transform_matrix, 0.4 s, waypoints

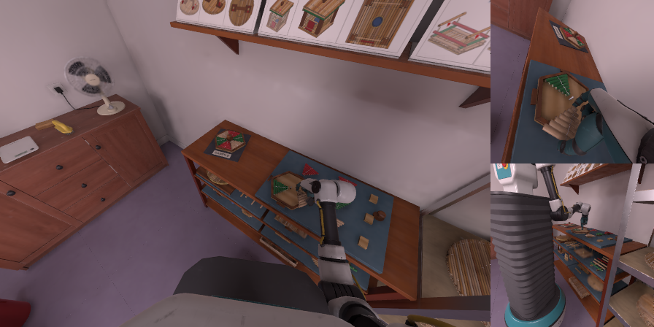R 481 -216 878, 0 0 -100, 87 50 0, 49, tips 15 4 124, 15 90 125, 6 45 62, -10 42 56, -22 41 51. Base. Camera 69 7 1559, 65 8 -76, 12 -99 0
matrix: -0.496 0.869 -0.001 0.481 0.869 0.496 0.000 -0.216 0.000 -0.001 -1.000 0.878; gripper: 0.049; thumb: 0.015 0.004 0.124; index: 0.015 0.090 0.125; middle: 0.006 0.045 0.062; ring: -0.010 0.042 0.056; little: -0.022 0.041 0.051
base: 0.000 0.000 0.000

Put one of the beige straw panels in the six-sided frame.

matrix: -0.505 0.863 0.000 0.483 0.863 0.505 0.001 -0.214 0.001 0.001 -1.000 0.878; gripper: 0.034; thumb: 0.016 0.016 0.124; index: 0.016 0.077 0.126; little: -0.021 0.041 0.051
